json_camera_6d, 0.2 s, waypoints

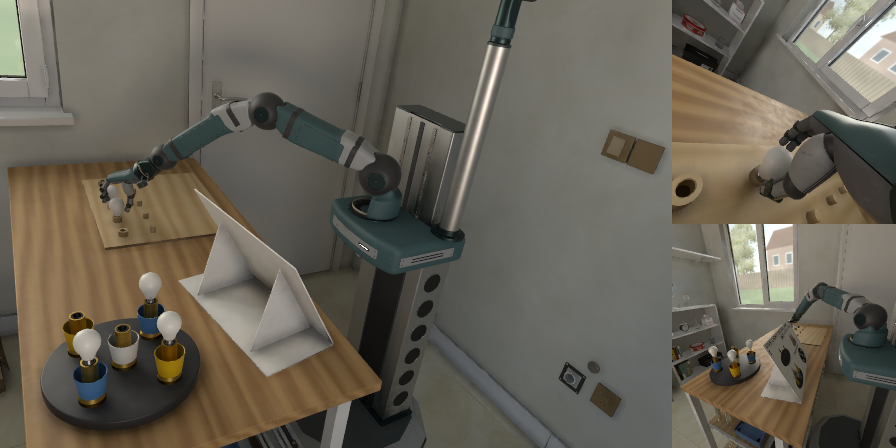R -674 -64 1546, -34 82 46, -92 -40 4, 58, tips 15 10 125, 21 83 126, 4 84 126. Base. Camera 796, 14 -88 -44
{"arm": {"position": [-0.674, -0.064, 1.546], "rotation": [-0.219, 0.409, -0.886, -0.915, -0.401, 0.042], "gripper": 0.058, "thumb": [0.015, 0.010, 0.125], "index": [0.021, 0.083, 0.126], "middle": [0.004, 0.084, 0.126]}, "base": [0.000, 0.000, 0.000]}

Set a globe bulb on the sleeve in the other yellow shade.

{"arm": {"position": [-0.674, -0.064, 1.546], "rotation": [-0.217, 0.407, -0.887, -0.915, -0.401, 0.039], "gripper": 0.050, "thumb": [0.015, 0.014, 0.125], "index": [0.021, 0.078, 0.126], "middle": [0.004, 0.079, 0.126]}, "base": [0.000, 0.000, 0.000]}
